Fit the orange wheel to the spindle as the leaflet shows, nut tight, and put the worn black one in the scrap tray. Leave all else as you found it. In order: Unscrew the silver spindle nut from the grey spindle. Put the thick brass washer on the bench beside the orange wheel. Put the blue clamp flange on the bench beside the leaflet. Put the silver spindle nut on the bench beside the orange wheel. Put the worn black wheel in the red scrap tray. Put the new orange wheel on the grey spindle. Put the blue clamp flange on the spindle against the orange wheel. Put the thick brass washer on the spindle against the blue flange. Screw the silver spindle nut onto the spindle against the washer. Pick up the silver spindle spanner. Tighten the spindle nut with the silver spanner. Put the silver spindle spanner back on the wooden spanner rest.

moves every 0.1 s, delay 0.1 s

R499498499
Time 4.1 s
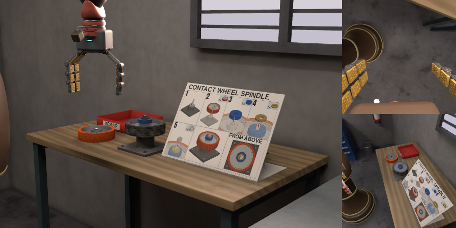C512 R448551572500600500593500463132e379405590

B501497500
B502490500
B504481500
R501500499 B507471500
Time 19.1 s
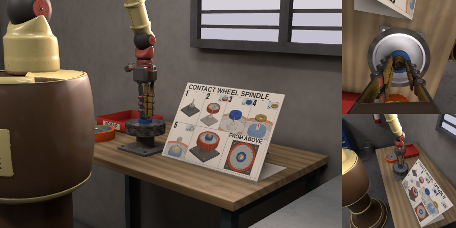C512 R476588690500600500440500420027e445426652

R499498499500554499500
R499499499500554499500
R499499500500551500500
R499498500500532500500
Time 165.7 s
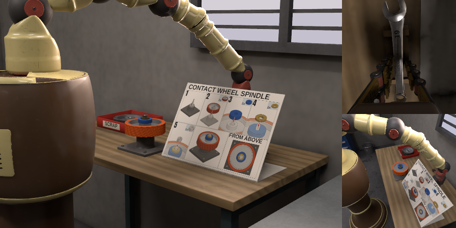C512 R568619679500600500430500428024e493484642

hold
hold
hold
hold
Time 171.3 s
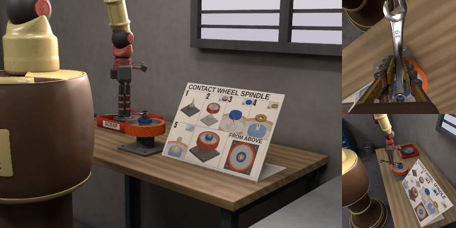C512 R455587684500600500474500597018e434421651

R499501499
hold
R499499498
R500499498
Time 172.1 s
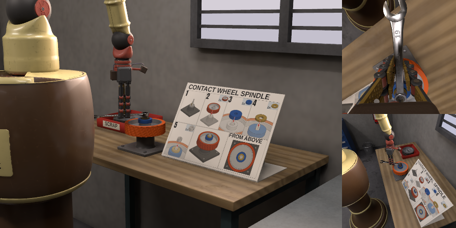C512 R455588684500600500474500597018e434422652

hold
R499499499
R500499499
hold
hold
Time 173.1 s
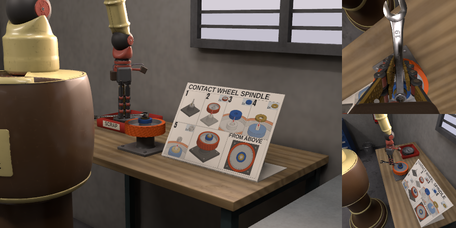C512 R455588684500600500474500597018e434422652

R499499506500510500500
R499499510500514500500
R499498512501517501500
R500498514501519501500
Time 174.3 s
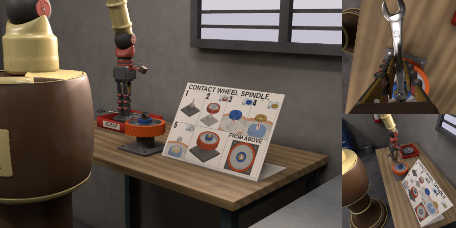C512 R456588698499600499544501590018e434425658

R510498514502522499500
R511498513502522499500
R513498513502522499500
R514498513502522499500
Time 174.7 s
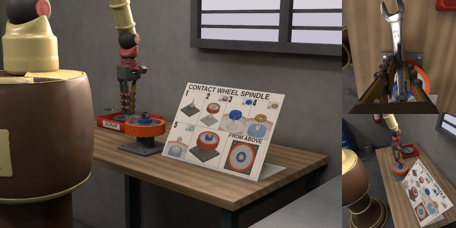C512 R459588703499600498567502574019e435427661

R515498512502523498500
R517498512502523498500
R518498511502523498500
R519498510502523498500
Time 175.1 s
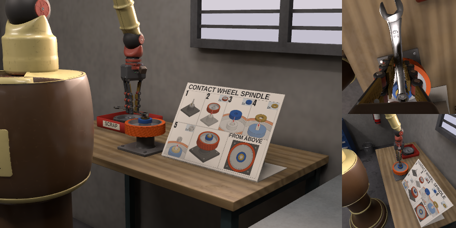C512 R463588707498600499585502553019e437429662

R520498509502523498500
R521497508501523498500
R522497507501523498500
R523497505502523497500
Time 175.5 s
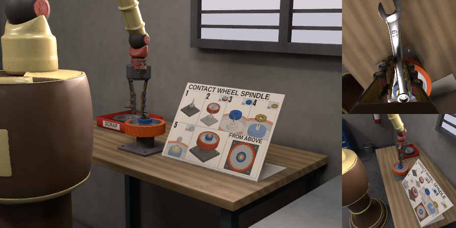C512 R468588709497600498596503527020e440431663

R524497504502523497500
R524497502501523497500
R524497501501523497500
R525497499501523497500
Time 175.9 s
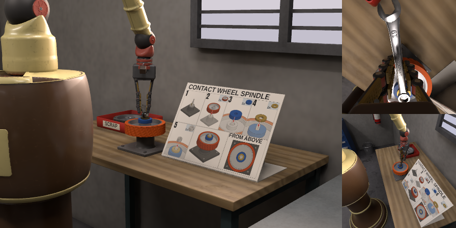C512 R474589711497600499600503499021e443433663

R525497497501523497500
R524497496500521497500
R522497495500519497500
R521497494500517497500
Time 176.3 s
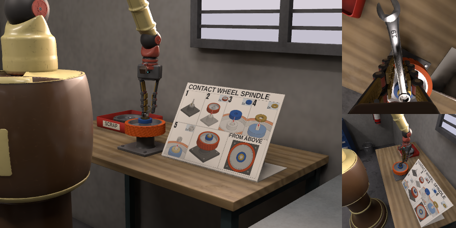C512 R479589710497600500596503473021e446434662

R519497494500515496500
R517497494500512496500
R517497494499510497500
R517497494499508497500
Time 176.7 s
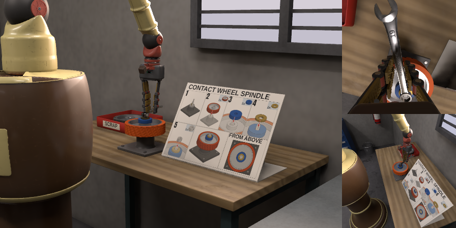C512 R481589710497600501592503460023e448434661

hold
hold
R511497496500496496500
R504497498500488496500
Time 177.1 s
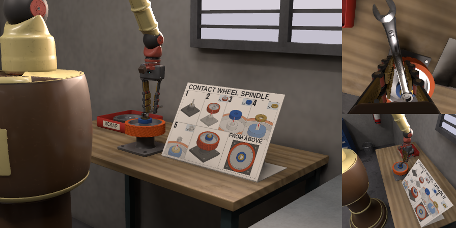C512 R481589710497600500591503459023e448434661

R500496499500485497500
R496496499500488497500
R496496498500494498500
R497497497499497499500
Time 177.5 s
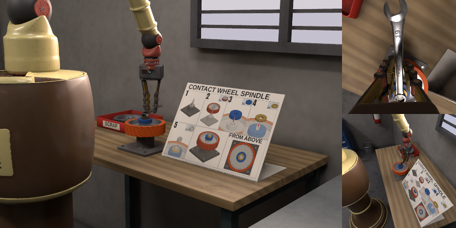C512 R481588710499600501598501478018e446433661

R498497497
hold
R499497497
R499494498
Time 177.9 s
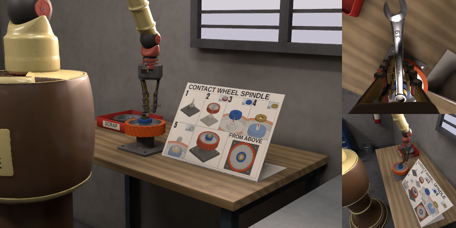C512 R480588710500600500598500480018e445432661

R499490498
R499487498500501500500
R500487500500503500500
R507487503500512500500
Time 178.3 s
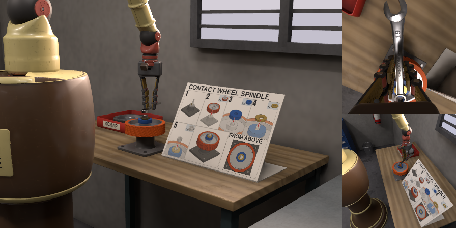C512 R480585710500600500598500478018e444430660

R517488507500523500500
R532494514500532500500
R544500519500538499500
R549504521500540499500
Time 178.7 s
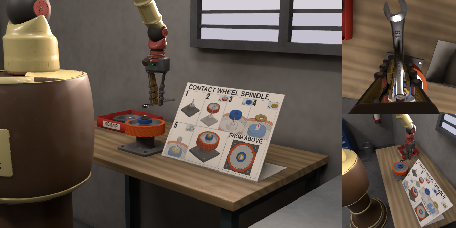C512 R490582714499600500583500444018e447431660

R550505519501540499500
R550506512501540499500
R551507504501540498500
R551509493501538498500
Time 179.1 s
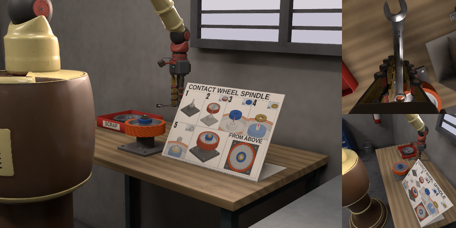C512 R512585722499600499537500407018e458443664

R550512483501534498500
R547513473501529499500
R542514466500525499500
R539514462500522499500
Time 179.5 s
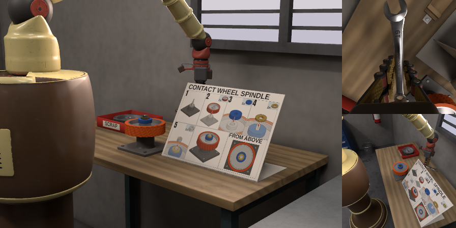C512 R533591714499600500490500401018e471454661

R536514460500520498500
R536514460500519498500
R535514460500518499500
R536514459500518499500
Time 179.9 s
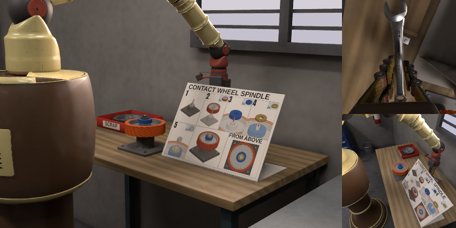C512 R550598698499600501460500408018e481462652

R536514460500518499500
R532517464499518499500
R525521470499516499500
R514523482500511499500
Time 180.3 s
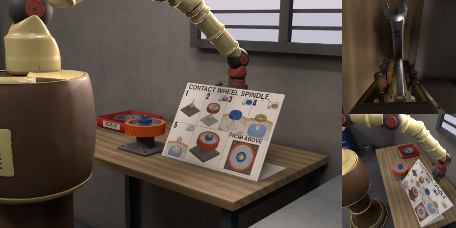C512 R565606682499600500437500422018e490472643

R504523494500507499500
R499517499
R498510500500501499500
R498506500
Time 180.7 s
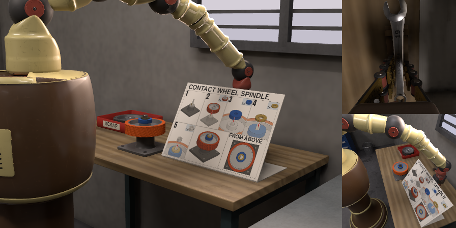C512 R568616679499600500431500428018e493482642

R498505499
R499503499500500499500
hold
hold
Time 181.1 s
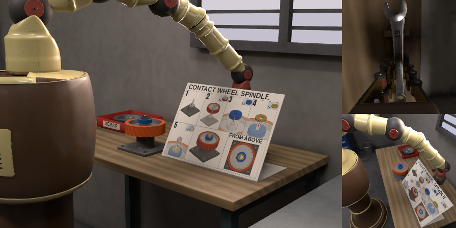C512 R568618679500600500430500428018e493484642

hold
R498499500500500501522
hold
hold
hold
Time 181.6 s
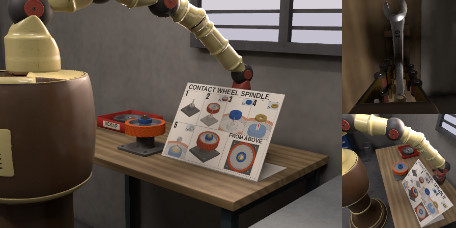C512 R568619679500600500430500429018e493485642

R498498499501500500500
hold
hold
R498498499
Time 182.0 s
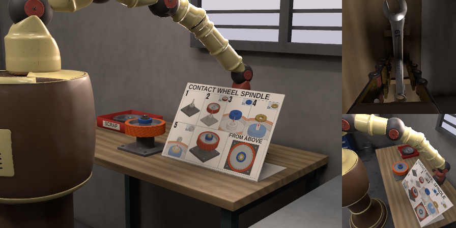C512 R568619679500600500430500429037e493484642

R498493499
R498483500
R499470500
R499460499
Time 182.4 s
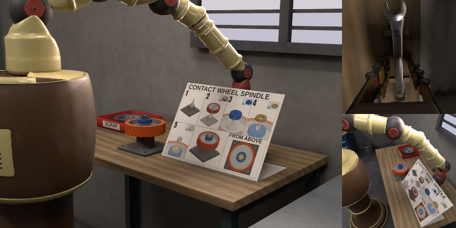C512 R567616679500600500430500429040e493482642

R499452499
R499446499
R499444499
R499444499
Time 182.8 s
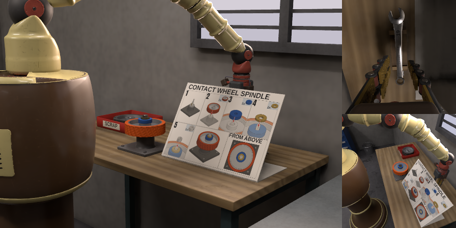C512 R568597679501600501430501429040e490466640

R498444499
R499444500
R499449500
R498456499
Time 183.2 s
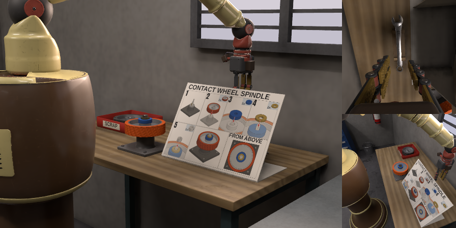C512 R568574679501600501430501429040e486451638

R498466499
R499476500
R499486499
hold
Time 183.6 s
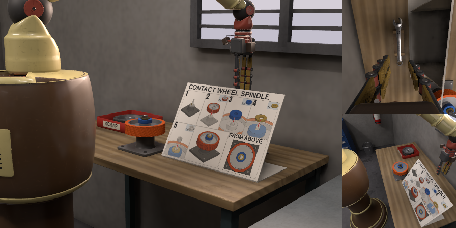C512 R567560679500600501430501429040e483443637

hold
R498498500
hold
hold
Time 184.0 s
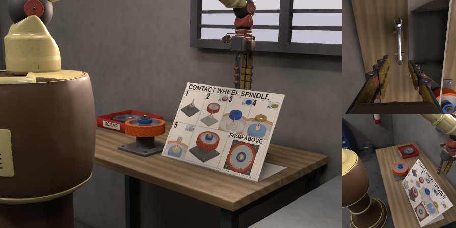C512 R568559679500600500430500429040e483442637

R498497499
R497497499
R497497499
hold
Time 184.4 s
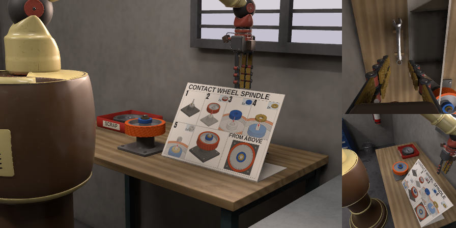C512 R567559679500600500430500429040e482442637

hold
R498498499
hold
hold
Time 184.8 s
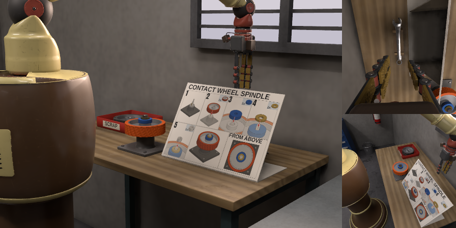C512 R567558679500600500430500429040e482442636

hold
hold
hold
hold
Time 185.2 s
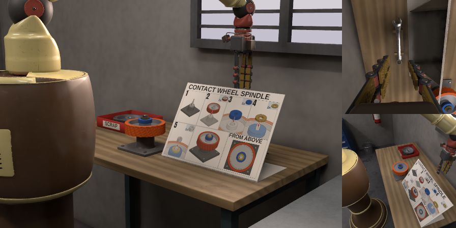C512 R567558679500600500430500429040e482442636

done
